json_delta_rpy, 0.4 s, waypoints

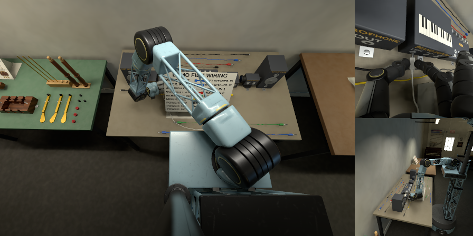R 666 326 43, 57 -50 -66, -5 -81 58, 8, tips 0 -21 176, 30 105 172, 0 10 177, -30 94 176. Base. Head 0 69. Camera -5 204 1113, 36 0 -93, 0 -100 0

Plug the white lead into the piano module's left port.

{"arm": {"position": {"x": 20.5, "y": -0.9, "z": -0.7}, "rotation": {"roll": 0.1, "pitch": 0.4, "yaw": 0.6}, "grip": 0.00, "thumb": {"thumb_x": 0.0, "thumb_y": 26.0, "thumb_z": -12.2}, "index": {"index_x": 0.0, "index_y": 1.2, "index_z": -0.6}, "middle": {"middle_x": 0.0, "middle_y": -35.6, "middle_z": -21.7}, "ring": {"ring_x": 0.0, "ring_y": 1.0, "ring_z": 0.0}}, "base": {"forward": 0.1, "left": 0.0, "turn_left": 0.0}, "head": {"pan": 0.0, "tilt": -0.1}}
